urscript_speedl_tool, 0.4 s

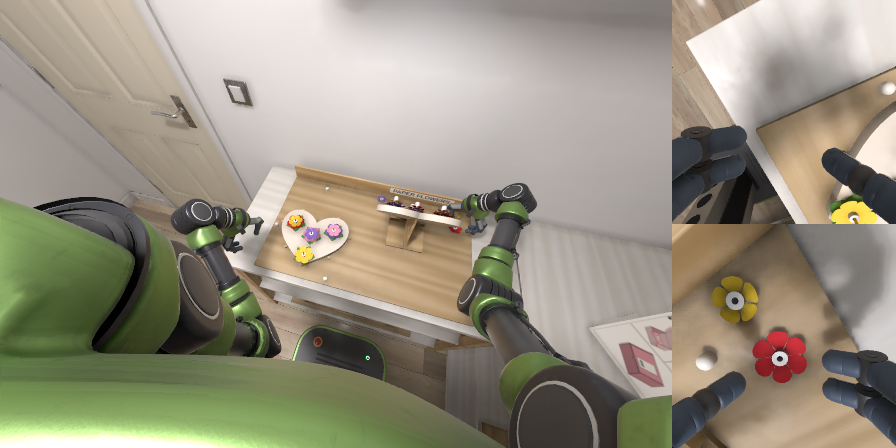R 483 764 455, 0 100 0, 71 0 -70, 54, tips 0 -36 133, 12 35 135, -12 35 135. L -302 699 353, 0 100 0, 72 0 69, 53, tips 0 36 133, 12 -34 134, -12 -35 135. Base. Camera 811, 0 86 51, 100 0 0

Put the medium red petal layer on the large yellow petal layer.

speedl(in_tool([-0.003, -0.003, 0.000, 0.00, 0.00, 0.00]), a=5) # right
rq_move(146) # right
set_thumb([0.000, 0.000, 0.000]) # right
set_index([0.000, 0.000, 0.000]) # right
set_middle([0.000, 0.000, 0.000]) # right
speedl(in_tool([0.000, 0.000, 0.000, 0.00, 0.00, 0.00]), a=5) # left
rq_move(147) # left
set_thumb([0.000, 0.000, 0.000]) # left
set_index([0.000, 0.000, 0.000]) # left
set_middle([0.000, 0.000, 0.000]) # left
set_base([0.000, 0.000, 0.000])
